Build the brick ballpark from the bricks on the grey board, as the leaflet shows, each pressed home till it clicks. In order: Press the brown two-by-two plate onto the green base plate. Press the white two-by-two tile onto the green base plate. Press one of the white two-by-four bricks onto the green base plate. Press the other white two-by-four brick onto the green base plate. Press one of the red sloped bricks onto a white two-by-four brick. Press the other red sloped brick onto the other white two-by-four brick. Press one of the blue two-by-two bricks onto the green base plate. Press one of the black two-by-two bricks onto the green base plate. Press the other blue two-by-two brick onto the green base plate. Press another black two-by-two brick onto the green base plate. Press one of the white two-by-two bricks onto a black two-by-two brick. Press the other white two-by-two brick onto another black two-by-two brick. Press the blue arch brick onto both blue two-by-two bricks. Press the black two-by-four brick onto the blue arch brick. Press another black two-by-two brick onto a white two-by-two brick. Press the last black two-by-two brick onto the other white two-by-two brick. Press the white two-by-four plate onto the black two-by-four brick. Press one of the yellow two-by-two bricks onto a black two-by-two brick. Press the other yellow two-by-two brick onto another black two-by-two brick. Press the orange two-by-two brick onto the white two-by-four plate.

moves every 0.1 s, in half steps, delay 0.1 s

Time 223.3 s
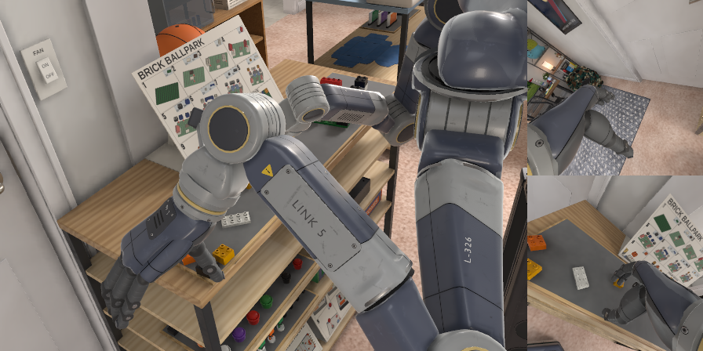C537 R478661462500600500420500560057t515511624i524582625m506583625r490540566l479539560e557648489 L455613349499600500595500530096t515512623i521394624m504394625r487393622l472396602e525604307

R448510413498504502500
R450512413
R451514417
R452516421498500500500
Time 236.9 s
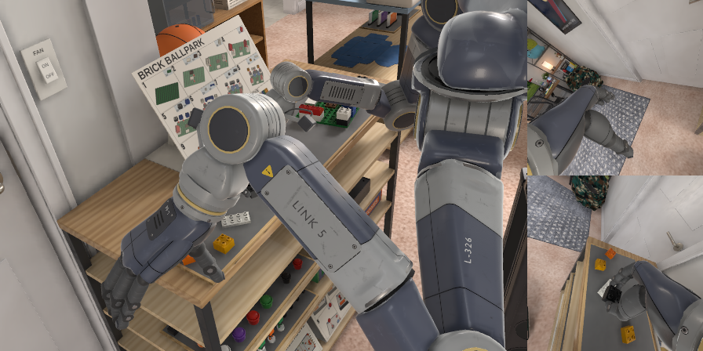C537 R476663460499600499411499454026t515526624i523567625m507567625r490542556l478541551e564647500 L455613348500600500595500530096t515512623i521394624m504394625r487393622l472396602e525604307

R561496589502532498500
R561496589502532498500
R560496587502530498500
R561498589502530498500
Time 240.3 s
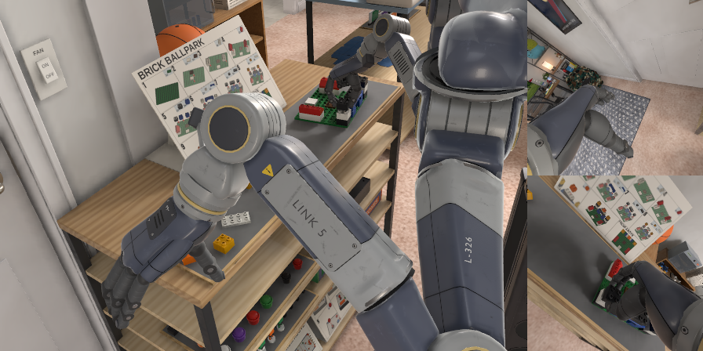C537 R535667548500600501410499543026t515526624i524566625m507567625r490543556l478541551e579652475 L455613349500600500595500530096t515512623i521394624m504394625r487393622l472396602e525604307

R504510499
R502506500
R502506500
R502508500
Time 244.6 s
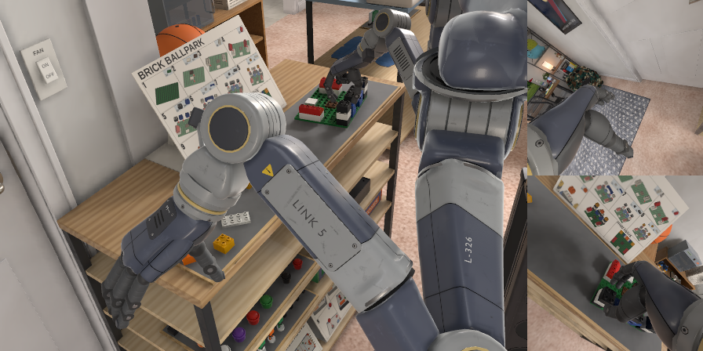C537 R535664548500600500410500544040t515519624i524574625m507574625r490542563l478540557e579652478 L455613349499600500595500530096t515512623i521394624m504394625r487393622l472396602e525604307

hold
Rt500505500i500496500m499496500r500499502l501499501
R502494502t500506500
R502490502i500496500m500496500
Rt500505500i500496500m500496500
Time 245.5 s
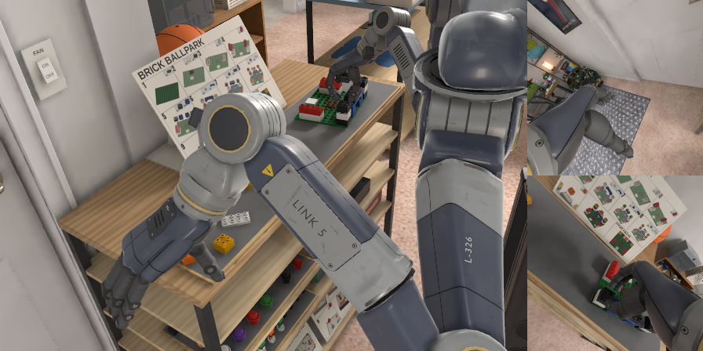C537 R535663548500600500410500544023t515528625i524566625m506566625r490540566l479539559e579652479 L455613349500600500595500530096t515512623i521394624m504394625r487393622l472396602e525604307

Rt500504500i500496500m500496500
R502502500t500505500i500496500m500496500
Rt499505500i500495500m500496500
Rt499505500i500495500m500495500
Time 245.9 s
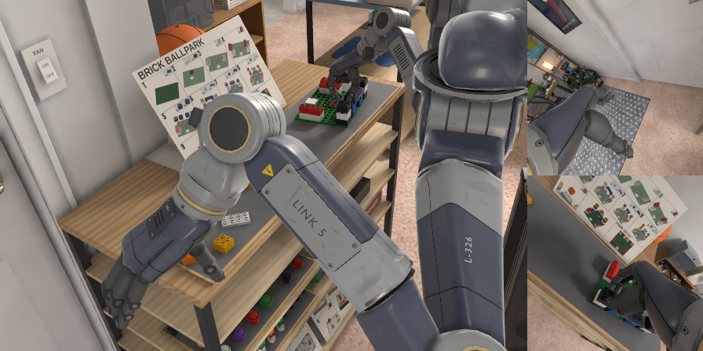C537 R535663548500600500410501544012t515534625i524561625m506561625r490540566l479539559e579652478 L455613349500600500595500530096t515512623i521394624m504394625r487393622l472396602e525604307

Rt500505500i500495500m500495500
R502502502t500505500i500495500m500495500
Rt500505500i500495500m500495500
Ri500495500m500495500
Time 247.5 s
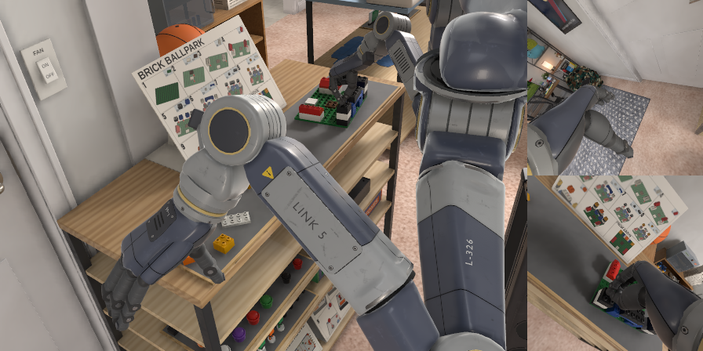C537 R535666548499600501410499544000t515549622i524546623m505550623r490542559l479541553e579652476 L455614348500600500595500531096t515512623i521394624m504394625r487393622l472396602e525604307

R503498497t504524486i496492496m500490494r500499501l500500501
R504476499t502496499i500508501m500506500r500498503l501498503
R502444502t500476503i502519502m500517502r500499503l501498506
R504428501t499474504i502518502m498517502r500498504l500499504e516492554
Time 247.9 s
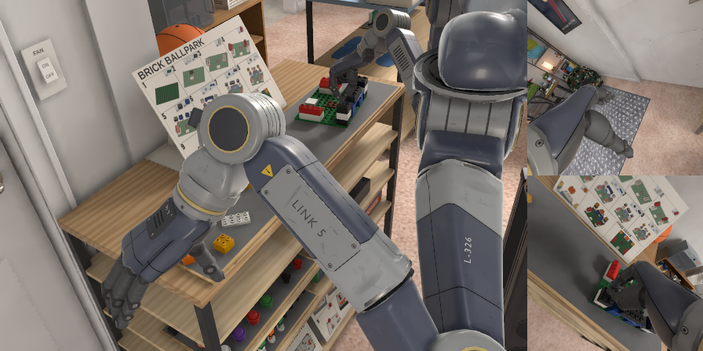C537 R535662548500600500410500544000t515550620i523552624m507554623r490540560l479540555e579652478 L455613349500600500595500530096t515512623i521394624m504394625r487393622l472396602e525604307

R504450499i501514501l500500503e513494538
Ri499506500r500500502l500500502e505498513
Rm500501500r500500502
hold
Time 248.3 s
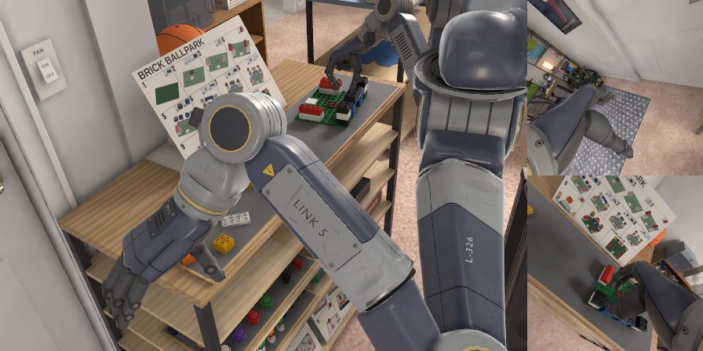C537 R536654548500600500410500544029t515525625i524569625m506570625r491539564l479539559e581651485 L455613349499600500595501530096t515512623i521394624m504394625r487393622l472396602e525604307

Rr500500502
hold
Rt500499500i500502501m500499500
Rt500491501i499511502m499491494
Rt500479501i496523501m499478478
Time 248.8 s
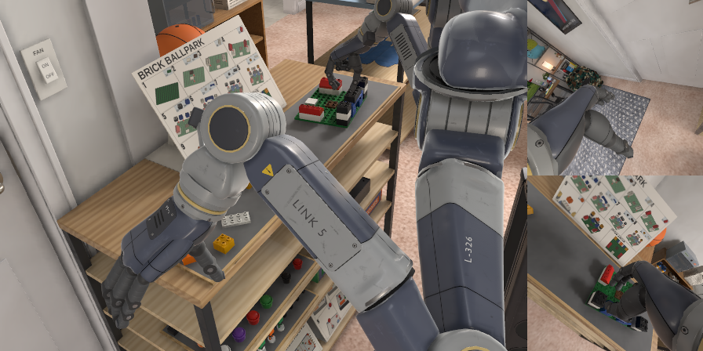C537 R535654548500600500410500544031t515524625i524571626m506569625r491539566l479539559e581651485 L455613349500600500595500530096t515512623i521394624m504394625r487393622l472396602e525604307

Rt500470499i494530498m499478463
Rt501473497i497524496m499487462r499501500
Ri498514497m500495476
Ri496505498m501499488
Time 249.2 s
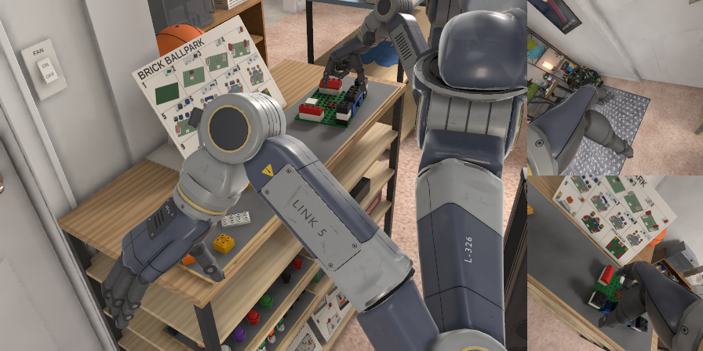C537 R535654548500600500410500544067t515492624i519603625m505545583r490540566l479539559e581651485 L455613349500600500595500530096t515512623i521394624m504394625r487393622l472396602e525604307

Rm501499494
Rt500499500
R497500495500504500500t500511502i499488502
R482500475500512500500t500516500i500481497
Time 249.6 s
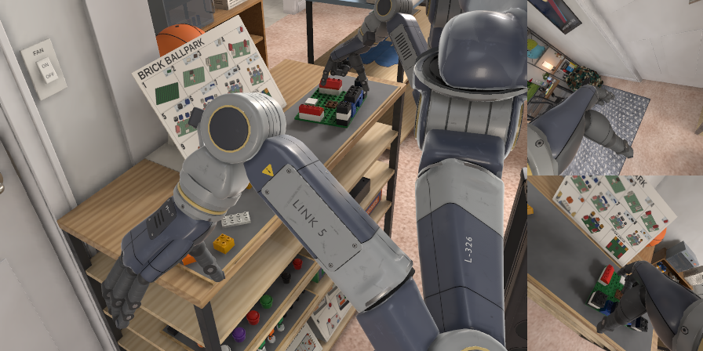C537 R535654548500600500410500544071t515488623i515605624m506543575r490540566l479539560e581651485 L455613349500600500595500530096t515512623i521394624m504394625r487393622l472396602e525604307

R465500453500522502500t500514499i500484495
R450504433500526502500t500509494i500487486
R439508421500524500500t500510488i500492488
R436510416500524500500t501511485i500496493
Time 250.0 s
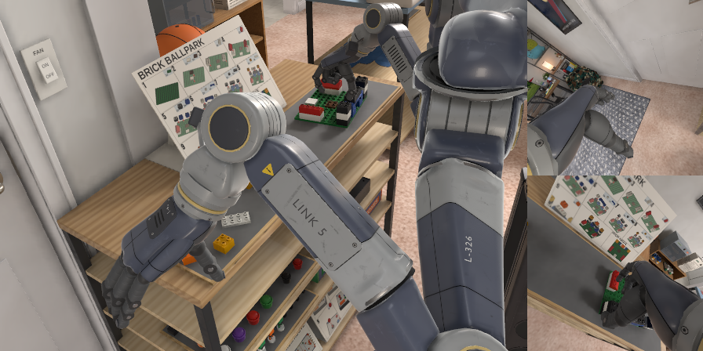C537 R526655537500600499418500558041t515507621i515582615m506543575r490540566l479539560e579652475 L455613349499600500595500531096t515512623i521394624m504394625r487393622l472396602e525604307

R439512417500526500500t500505491i501498495
R439514419500526500500t500502497i500500499
R439514419500524500500t499504500i500495499m500500498r500500499l500500499
R439516419500524500500t500501499i499500500m500500499r501500500l501500500
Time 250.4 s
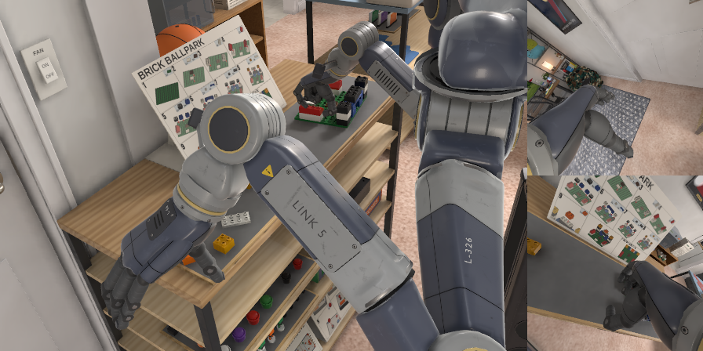C537 R512658518500600499431501572032t516515610i516579609m506543575r490540566l479539560e581651464 L455613348500600500595500530096t515512623i521394624m504394625r487393622l472396602e525604307

R437516420500526502500t500503500i501495498m500500499r500500499l500500499
R437516420500526502500t500507499i501492497m500500497r500500497l500500498
R439518421498524500500t500498498i500501499m500500499r500500499l500500499e441494640
R440518423498526500500t500497498m500500502r500500501l500500501e407480635
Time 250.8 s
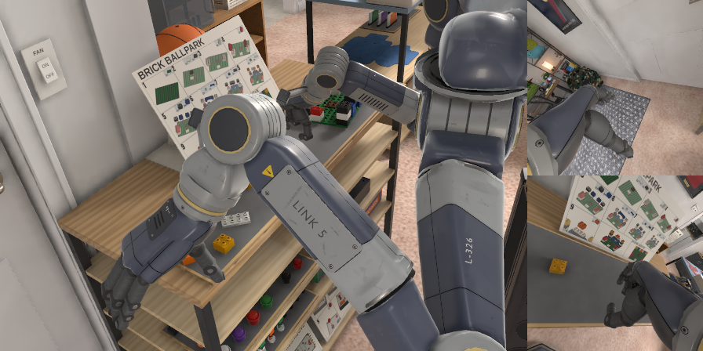C537 R498661500500600500445500584022t516520609i517571607m506543572r490540564l478539558e581652476 L455613348499600500595500530096t515512623i521394624m504394625r487393622l472396602e525604307

R440518423498526500500i499506501
R437516418498526500500
R439516419498524500500r500500501
R445514426498522502500e414482462
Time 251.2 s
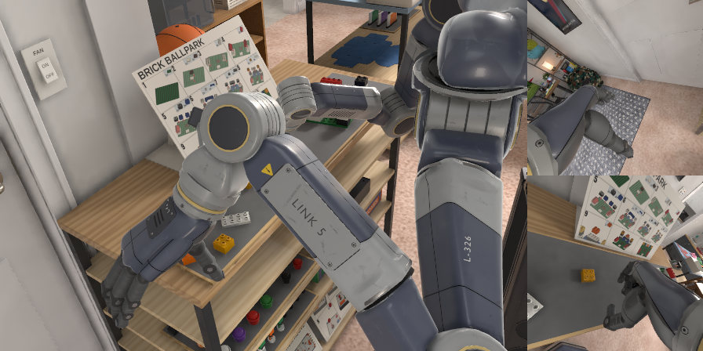C537 R484666483500600501463500593030t516516607i516578608m506543575r490540566l478539559e558647495 L455613349499600500595500530096t515512623i521394624m504394625r487393622l472396602e525604307

R450514433498520502500e440492431
R452518433498518500500e444486431
R447522428498516500500
R448524432498512500500
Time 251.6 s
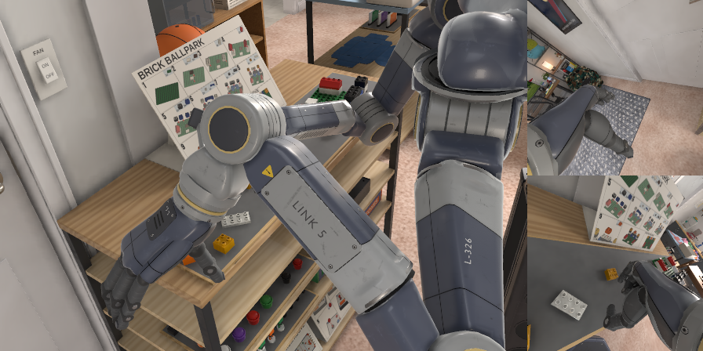C537 R472669467501600500477500597030t516516607i516578608m506543575r490540566l478539559e542643484 L455613348499600500595501531096t515512623i521394624m504394625r487393622l472396602e525604307

R456524442
R473524461
R487524480
R497518495
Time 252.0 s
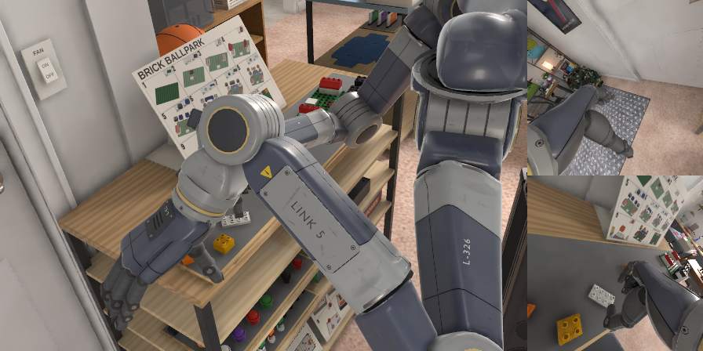C537 R463675456501600500481500598030t516516607i516578608m506543575r490540566l478539559e531637475 L455614348500600500595500530096t515512623i521394624m504394625r487393622l472396602e525604307

R502506500
hold
hold
hold
hold
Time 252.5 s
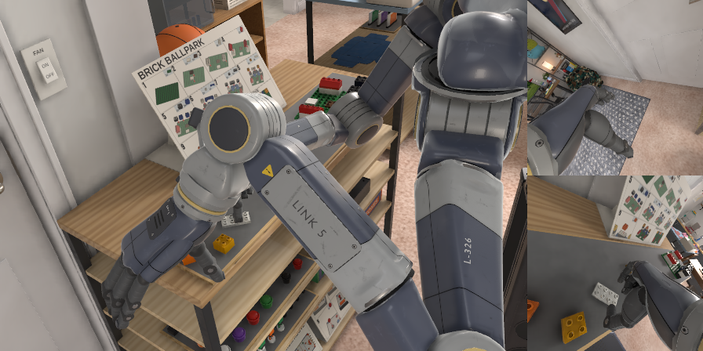C537 R463677455500600499481501598030t516516607i516578608m506543575r490540566l478539559e531637474 L455613348500600500595500530096t515512623i521394624m504394625r487393622l472396602e525604307

hold
R503498503
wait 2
R500500502
R500510502500500502500
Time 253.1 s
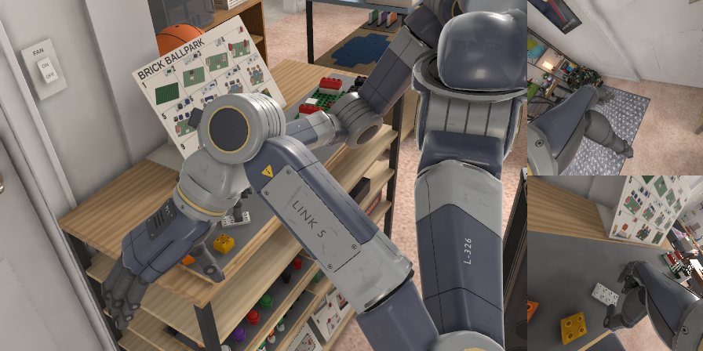C537 R463677455500600499481501598030t516516607i516578608m506543575r490540566l478539559e531637474 L455613348500600500595500530096t515512623i521394624m504394625r487393622l472396602e525604307

R500522502
R502530502
R502530502
R502526502
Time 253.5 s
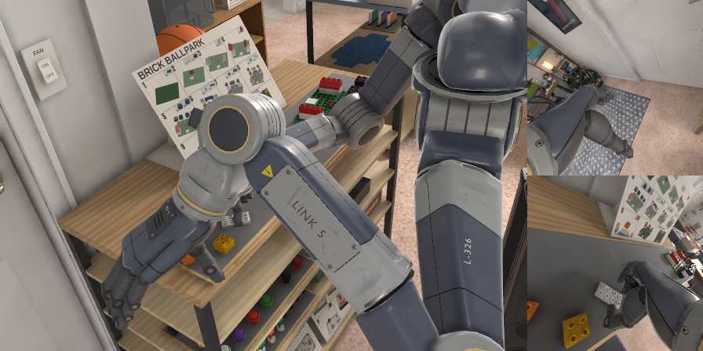C537 R463681456500600500481500598030t516516607i516578608m506543575r490540566l478539559e532638474 L455613348500600500595500530096t515512623i521394624m504394625r487393622l472396602e525604307

R502522502
R502514502
R502508502
hold
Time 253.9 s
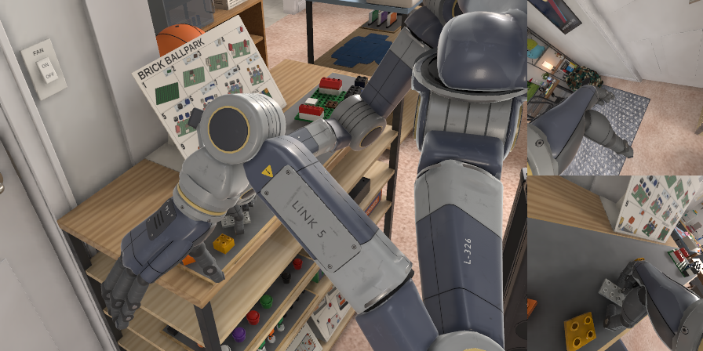C537 R463686456500600500481500598030t516516607i516578608m506543575r490540566l478539559e533638474 L455613348500600500595500530096t515512623i521394624m504394625r487393622l472396602e525604307

hold
R502502502
R502504502
R502504502502500500500
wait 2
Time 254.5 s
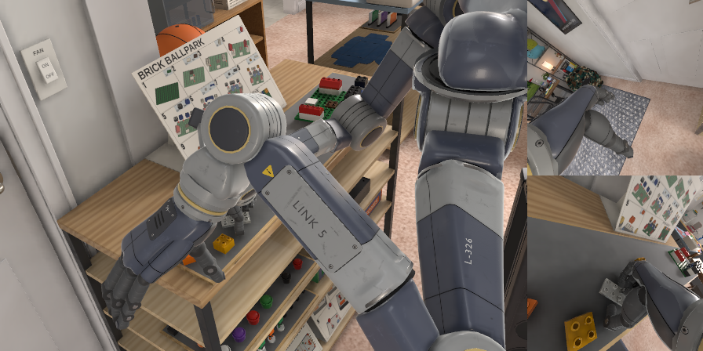C537 R463687456500600500481500598030t516516607i516578608m506543575r490540566l478539559e533638474 L455613348499600500595500530096t515512623i521394624m504394625r487393622l472396602e525604307

Rt501504499i501496500
Rt501505499i500495500
Rt501506500
Rt501504500i501495500
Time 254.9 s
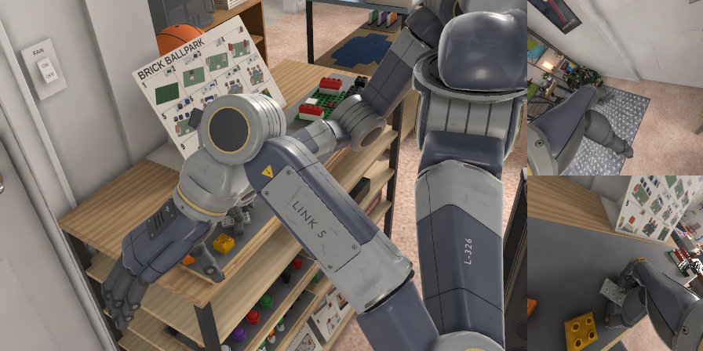C537 R462687456500600501481499598025t516520606i516575607m506543575r490540566l478539559e533638473 L455613348500600500595500530096t515512623i521394624m504394625r487393622l472396602e525604307

hold
Ri500495500
Rt500501500i500495500
hold
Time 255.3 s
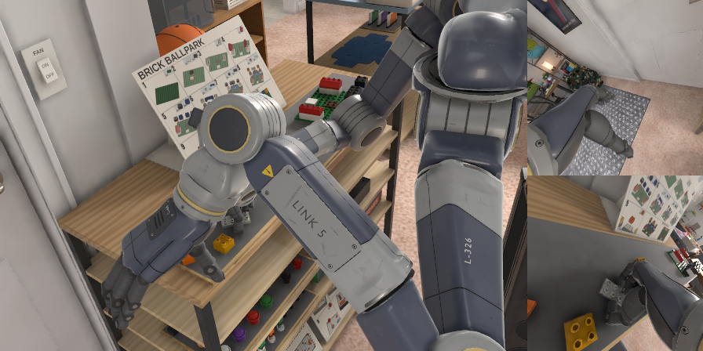C537 R463687456500600501481499598020t517523606i517571607m506543575r490540566l478539559e533638473 L455613348500600500595500530096t515512623i521394624m504394625r487393622l472396602e525604307

Rt500503500i500496500
Ri501496500
Rt501504500i500500501
Rt500501500i500499500m500500499r500500499
Rt500502499i500497499m500500497r500500497l501501498
hold
Rt501503499i501495499m500500497r500500497l501500497
Rm500500497r500500497l500500498
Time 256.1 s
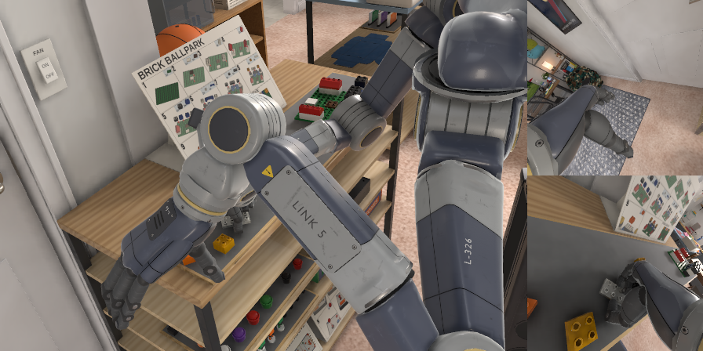C537 R462687456500600501481499598016t517525606i517568607m506544572r490540564l479540558e533638473 L455613348500600500595500530096t515512623i521394624m504394625r487393622l472396602e525604307

hold
Rt500503499m500500497r500500497l500500498
hold
R502498502m500500497r500501498l500501498
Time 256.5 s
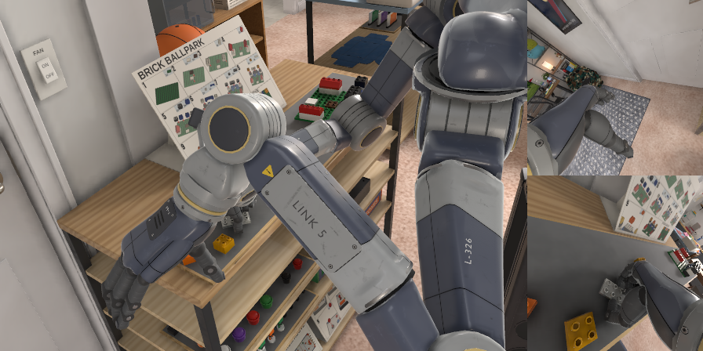C537 R463687456500600501481499598016t517525606i518568607m506544568r490540560l479540555e533638473 L455613348499600500595500530096t515512623i521394624m504394625r487393622l472396602e525604307

R502480502
R505456503500498500500
R510436510500494500500m500501498r500501499l500501499
R519430522500490500500
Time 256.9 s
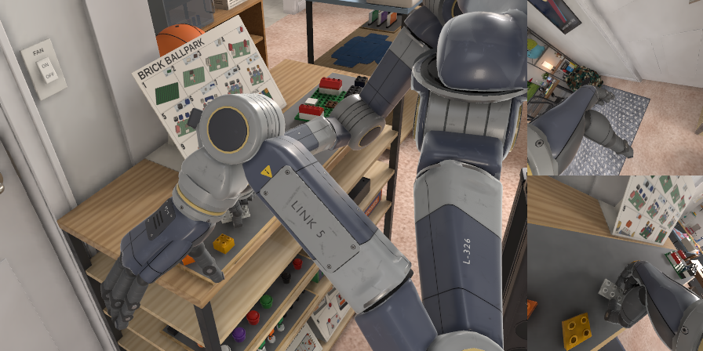C537 R463681456500600500480500598016t517525607i518568608m506544566r490541559l478541553e532638474 L455613348500600500595500530096t515512623i521394624m504394625r487393622l472396602e525604307

R536440549500484500500
R553456572500480500500r499501499e558530557
R563470582500478500500
R564478584500478500500
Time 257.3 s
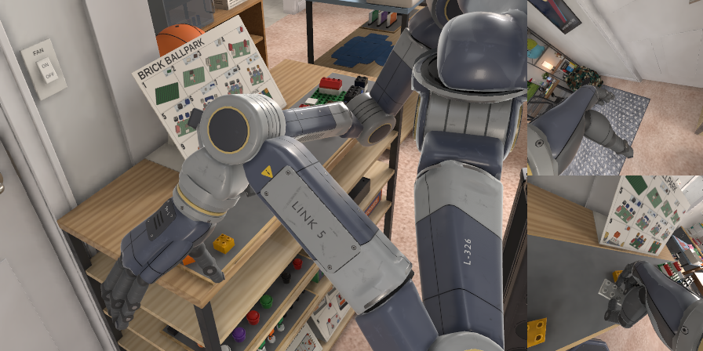C537 R471669468499600500467500594016t517525607i518568608m506545564r490542558l478542553e540642483 L455613348500600500595500530096t515512623i521394624m504394625r487393622l472396602e525604307

R564482584500478500500
R564484586502480500500
R564488586502480500500
R564490586502478500500
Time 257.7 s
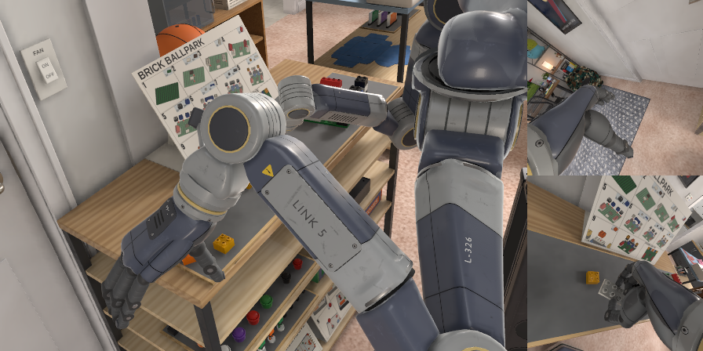C537 R485665486499600500452500588016t517525607i518568608m506545564r490542558l478542553e561649487 L455613348500600500595500530096t515512623i521394624m504394625r487393622l472396602e525604307

R567492588502478500500
R567492588502478500500
R564494586502478500500
R564496586502478500500
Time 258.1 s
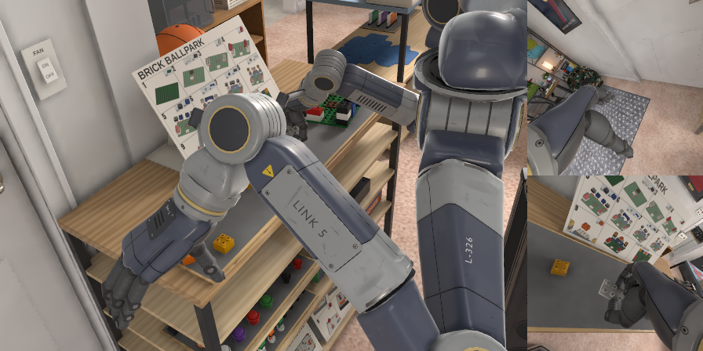C537 R499663505499600500438500579016t517525607i518568608m506545564r490542558l478542553e581652474 L455613348500600500595500530096t515512623i521394624m504394625r487393622l472396602e525604307

R564498586502478500500
R565498588500478500500
R565498588500478500500
R565498588502478500500
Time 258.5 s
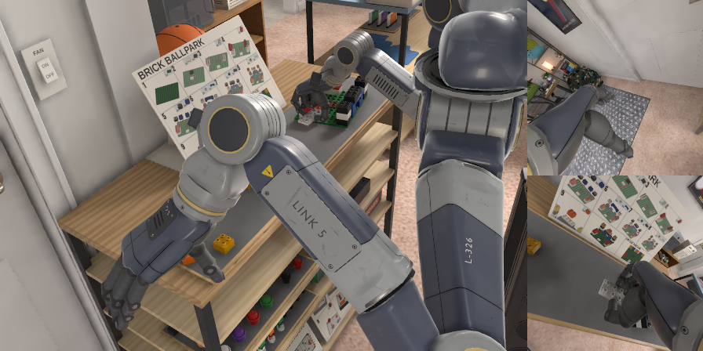C537 R512662524499600500426500568016t517525607i518568608m506545564r490542558l478542553e584651465 L455613348500600500595500530096t515512623i521394624m504394625r487393622l472396602e525604307

R564500586502478498500
R566502586502478498500
R566502586500478500500
R564504586500478500500
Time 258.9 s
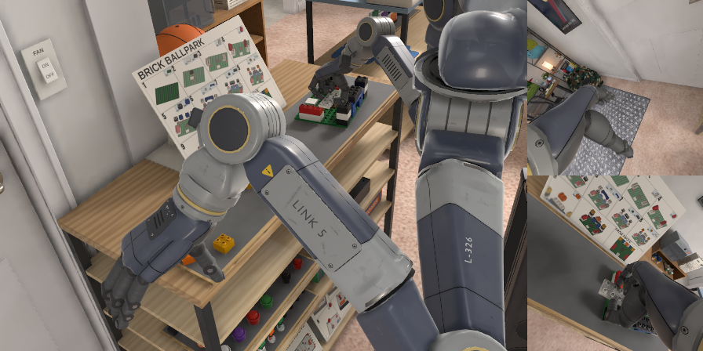C537 R526663543500600500416500555016t517525607i518568608m506545564r490542558l478542553e578652471 L455613349500600500595500530096t515512623i521394624m504394625r487393622l472396602e525604307

R562506585500484500500
R561508581500490500500e499494568
R552510568e506492556
R542512552
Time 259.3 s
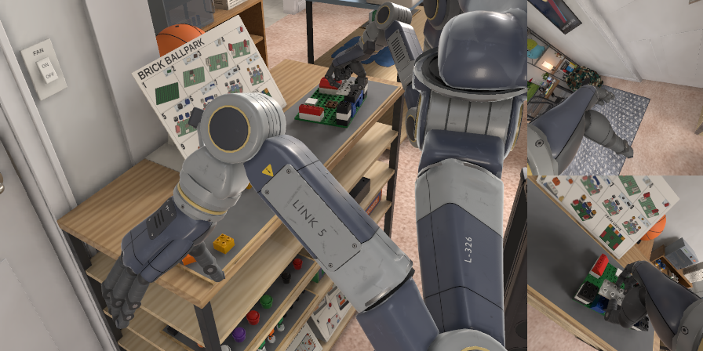C537 R540664561499600500411499545016t517525607i518568608m506545564r490542558l478542553e575651486 L455613349500600500595500530096t515512623i521394624m504394625r487393622l472396602e525604307

R525516531
R511518514
R505510503
R502502502
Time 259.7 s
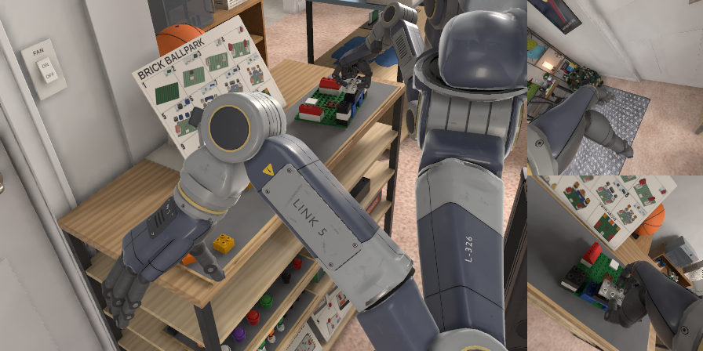C537 R544668567499600500411499545016t517525607i518568608m506545564r490542558l478542553e576650491 L455613349499600500595500530096t515512623i521394624m504394625r487393622l472396602e525604307

R502500500
hold
R502500500500498500500
hold
R502502500
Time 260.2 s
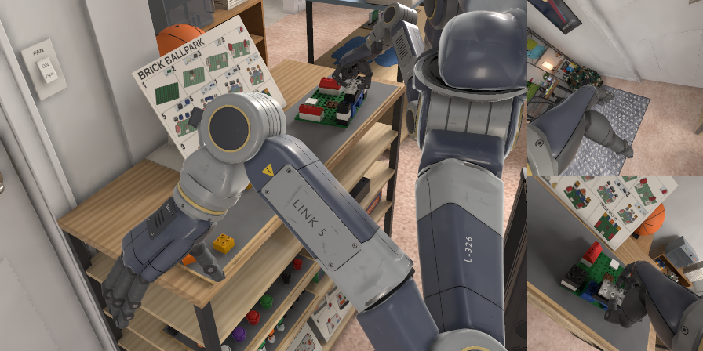C537 R544668567500600500410499545016t517525607i517568608m506545564r490542558l478542553e576650491 L455613349499600500595500530096t515512623i521394624m504394625r487393622l472396602e525604307

R502506498
R503508497
R503508497
R502506500
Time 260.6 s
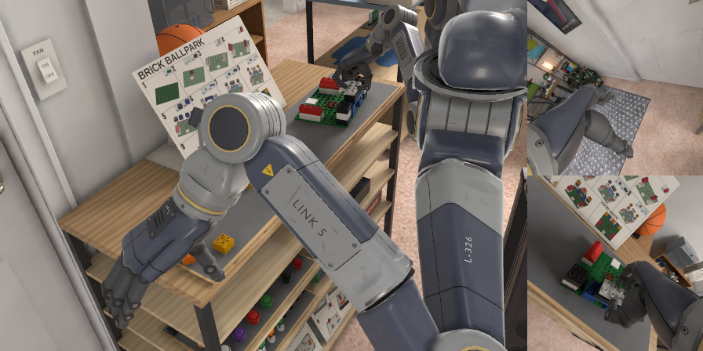C537 R544669567500600500410499545016t517525607i517568608m506545564r490542558l478542553e576651490 L455613349500600500595500530096t515512623i521394624m504394625r487393622l472396602e525604307

R502506500500498500500
hold
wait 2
Rt500501500i500498499
R500502500500500498500t499500500i500499500
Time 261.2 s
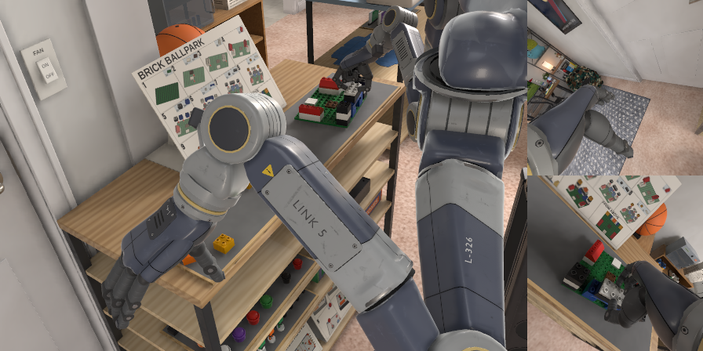C537 R544670567500600500410499544016t517525606i518568608m506545564r490542558l478542553e576651490 L455613349499600500595500530096t515512623i521394624m504394625r487393622l472396602e525604307

Rt500498500i500501500
R502498502t500497500i500503500
R502494502t500496501i500504500
R502488500t499495500i499506500m500499502r500500502l500500501
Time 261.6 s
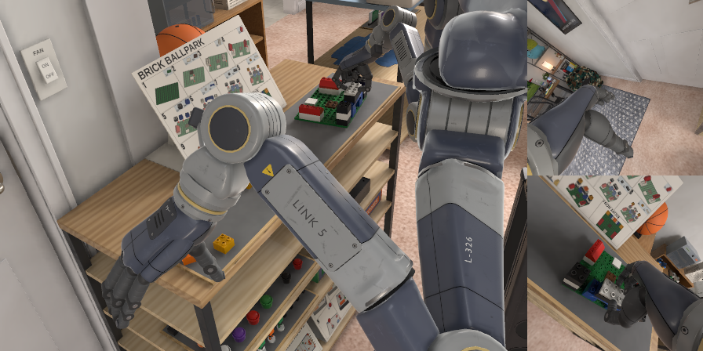C537 R544670567500600500410500544019t517523607i517569608m506545564r490542558l478542553e576651490 L455613349500600500595500530096t515512623i521394624m504394625r487393622l472396602e525604307

R504482501t499497500i499504500m500499505r500500503l501498503
R505480503m500500506r500500504l500499502
Rm500500506r500500504l501498503
Rm500500505r500500502l501498503
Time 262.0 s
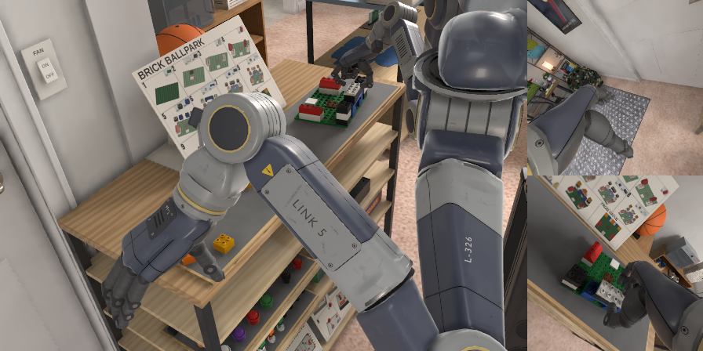C537 R544667567500600500410500544025t516519607i516574608m506544569r490542560l478540555e576650492 L455613349500600500595500530096t515512623i521394624m504394625r487393622l472396602e525604307

R502498500r500500502l501499504
Rr500500502l500500502
Rt501504500i501496500m500500501r500498503l500500502
Rt501512500i501488500l500500501
